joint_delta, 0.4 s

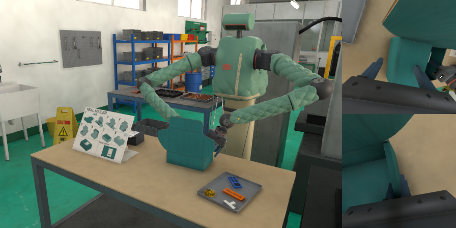R joints 60 44 -96 106 39 -63 73, 718 -168 22, 37 2 -93, 6 -100 0, 9. L joints 79 42 -110 109 66 -42 78, 702 71 108, 18 -39 -90, -1 -92 39, 83. Torso joints 852. Base. Camera 2021 574 745, -83 -48 -29, -51 86 2

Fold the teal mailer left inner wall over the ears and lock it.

R496498497493496504499491 L478439488493319383638476 B500500500
